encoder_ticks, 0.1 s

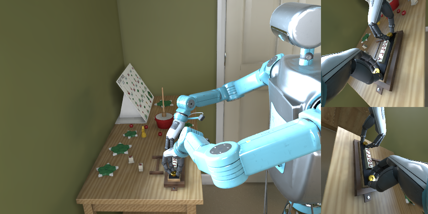R joints 47 46 -49 99 65 -59 -13, 509 -192 48, 0 0 -100, 64 77 0, 16, tips 13 32 124, 25 62 125, 6 63 125. L joints 82 17 -99 92 46 -50 51, 508 -32 49, 0 0 -100, -77 64 0, 16, tips 18 -32 124, 23 -62 125, 5 -63 125. Torso joints 299. Base. Camera 434 915 729, 11 -92 -38, -99 -9 -7
2579,2569,1493,3179,2793,1380,1902,16,13,32,124,25,62,125,6,63,125,2977,2247,925,3092,2566,1477,2627,16,18,-32,124,23,-62,125,5,-63,125,299,0,0,2048

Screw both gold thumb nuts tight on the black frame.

2565,2569,1498,3203,2732,1382,1993,1,21,63,109,21,47,119,5,47,118,2989,2253,914,3077,2622,1526,2535,1,14,-64,109,21,-46,119,5,-48,118,299,0,0,2048
